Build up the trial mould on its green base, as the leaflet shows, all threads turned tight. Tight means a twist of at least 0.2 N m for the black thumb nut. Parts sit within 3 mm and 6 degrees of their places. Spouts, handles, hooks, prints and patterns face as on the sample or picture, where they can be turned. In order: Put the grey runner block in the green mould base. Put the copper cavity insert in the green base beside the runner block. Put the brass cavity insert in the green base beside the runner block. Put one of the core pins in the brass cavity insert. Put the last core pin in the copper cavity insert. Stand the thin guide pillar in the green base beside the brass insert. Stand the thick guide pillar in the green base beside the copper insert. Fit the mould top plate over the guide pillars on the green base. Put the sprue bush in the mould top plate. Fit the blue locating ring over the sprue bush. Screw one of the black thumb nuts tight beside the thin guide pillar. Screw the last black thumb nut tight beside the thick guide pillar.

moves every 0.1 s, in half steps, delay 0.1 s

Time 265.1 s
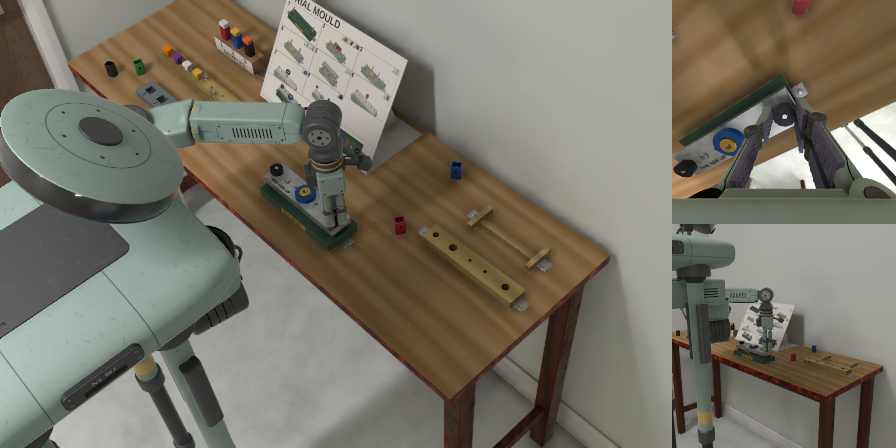C550 R468842543500600500505500400027e377783547

R500500500500616500500
R500500500500616500500
R500500500500616500500e502538508
R498500500500614500500
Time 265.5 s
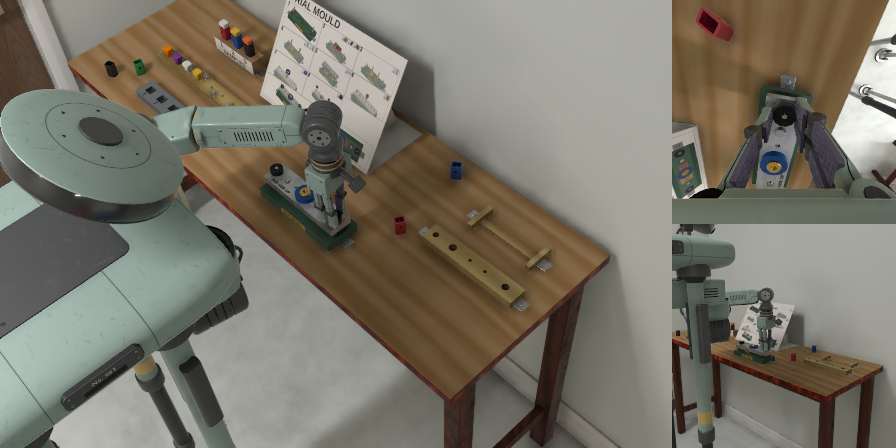C550 R468842543500600500437500422027e378791549

R498500500500610500500e500494498
R498498500500592500500
R498498500500572500500
R498498500500562500500
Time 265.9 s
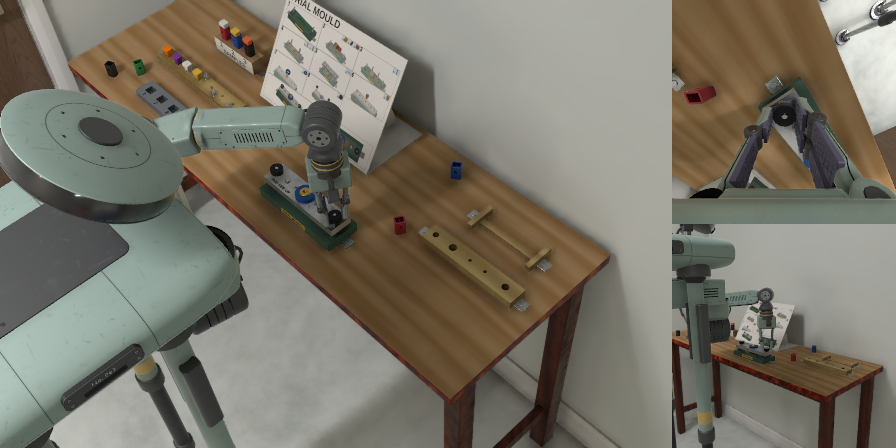C550 R468842543500600500400500494027e378793550

R498498500500560500500
R498498502500560500500e500492498
R498498502500558500500e498474494
R498498502500560500500
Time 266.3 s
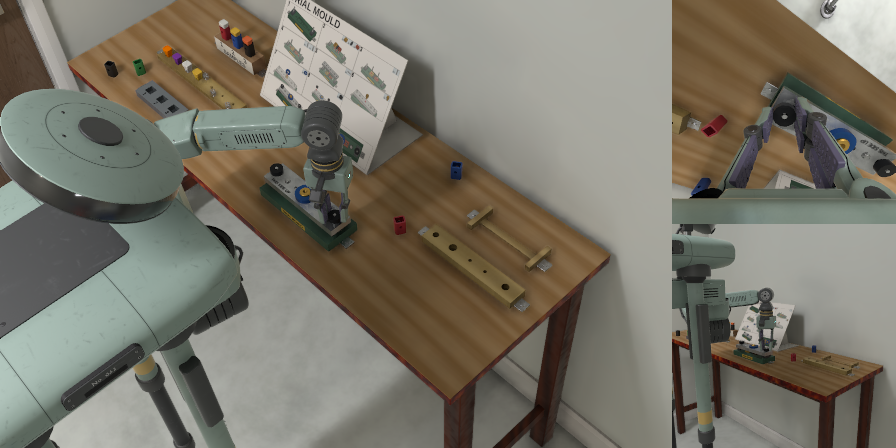C550 R468842543500600500407500537027e378795550

R498498502500558500500
R498498502500560500500
R500498502500558500500
R500500500500500500500
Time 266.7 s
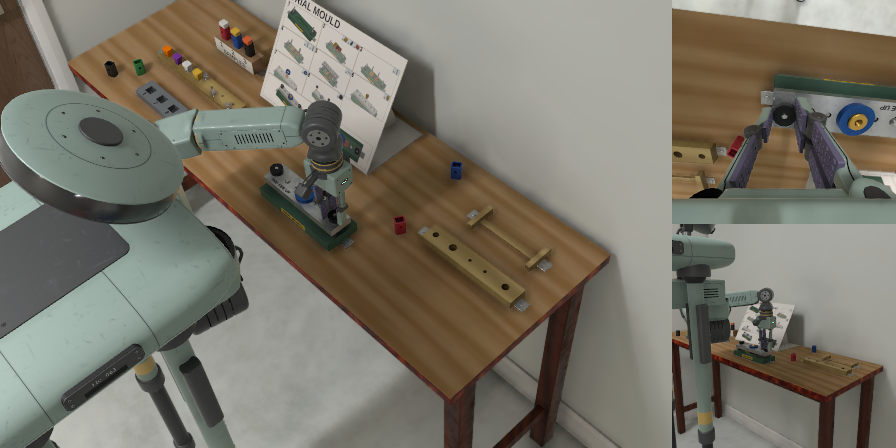C550 R468842543500600500430500572027e378795550

hold
hold
hold
hold
R500500500500498500510
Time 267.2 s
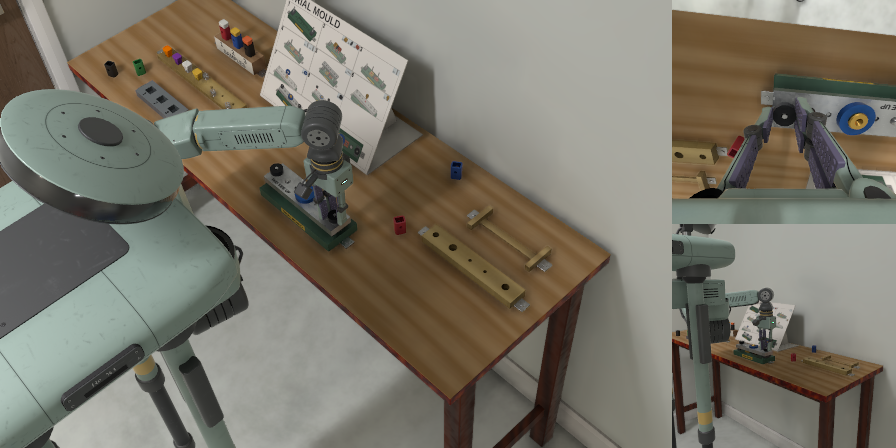C550 R468842543500600500428500569027e378795550

hold
hold
hold
hold
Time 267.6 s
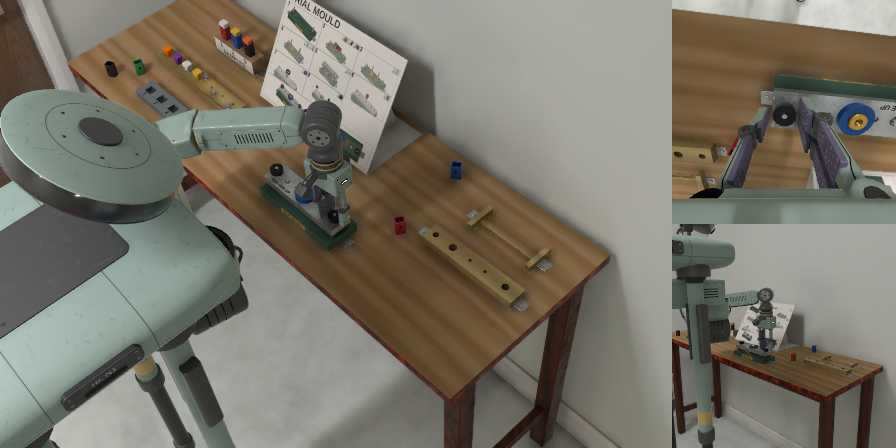C550 R468842543500600500427500569037e378795550

hold
R500484500500500500532
R498466500502500500500
R488446499506500498500e481442481
R474434497514500495500e460428466
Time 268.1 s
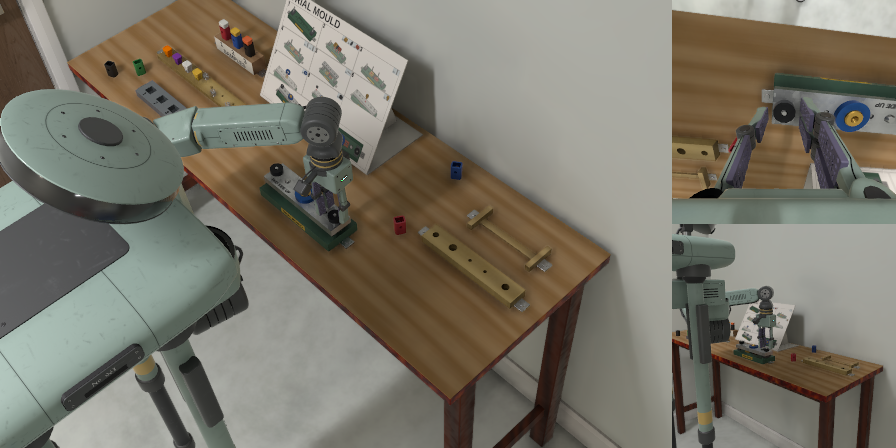C550 R468839543500600500427500569043e378793550

R450424497522500491500e431444449
R430428494525500489500
R424440494523500489500
R434454493520500491500
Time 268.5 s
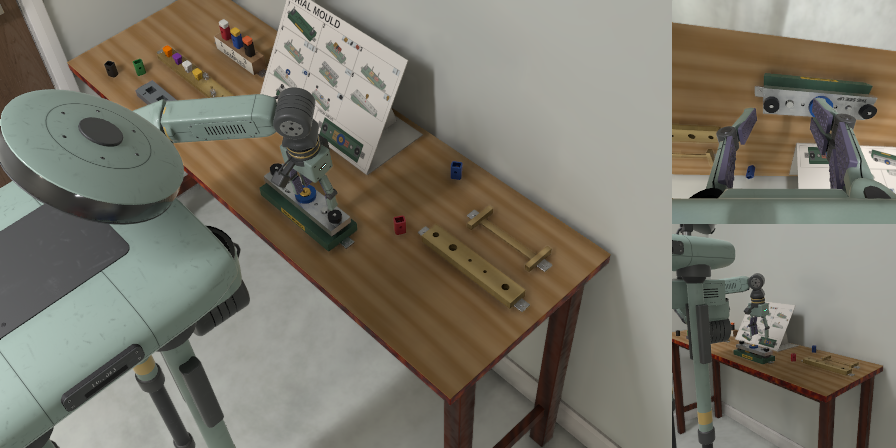C550 R458824542506599514427495568070e366782540

R452470496514500495500e447500453
R470484500508500498500e464490462
R486492499
hold
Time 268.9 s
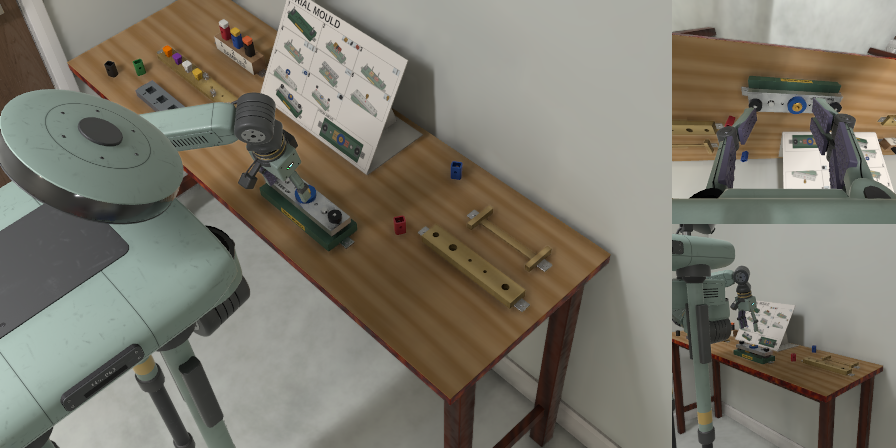C550 R447817541511596525427491568070e353782529

hold
R500502502
hold
hold
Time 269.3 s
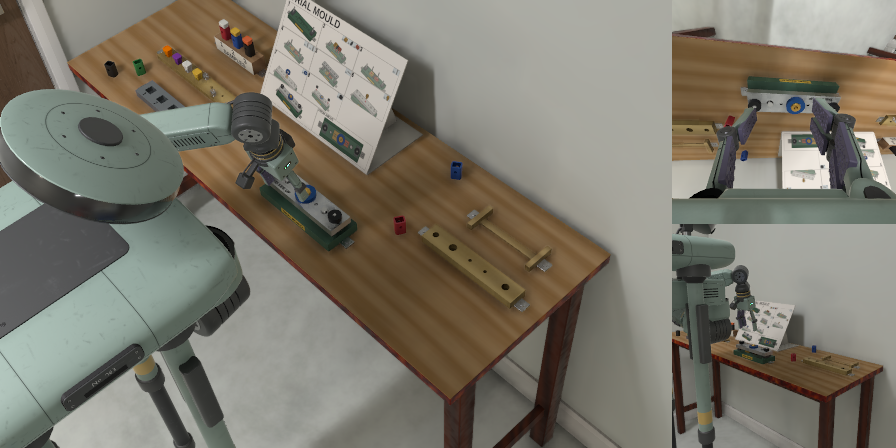C550 R447816541511596525427491568070e353782529

hold
hold
hold
hold
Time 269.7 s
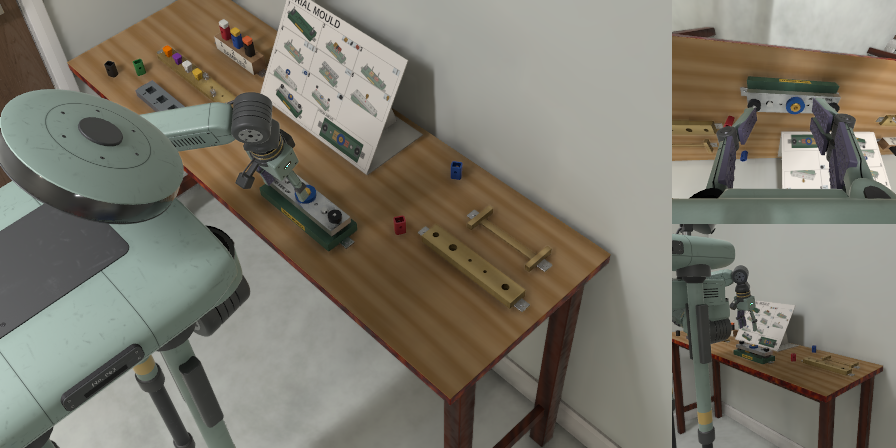C550 R447817541511596525427491568070e353782529

hold
hold
hold
hold
